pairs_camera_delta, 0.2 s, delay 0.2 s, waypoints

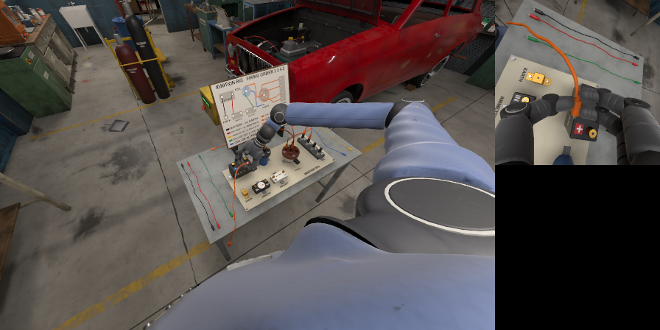R -32 3 932, -48 61 63, -64 -73 22, 5, tips 0 -16 158, 15 11 160, -15 13 160. Base. Camera 1723, 0 -61 -79

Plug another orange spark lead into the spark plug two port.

position x=+106 y=-3 z=-4 rotation rx=-9.8 ry=-4.9 rz=+12.3 grip=-5 thumb thumb_x=+0 thumb_y=+15 thumb_z=-9 index index_x=+0 index_y=-12 index_z=-7 middle middle_x=+0 middle_y=-14 middle_z=-8 | base forward=+0 left=+0 turn_left=+0.0
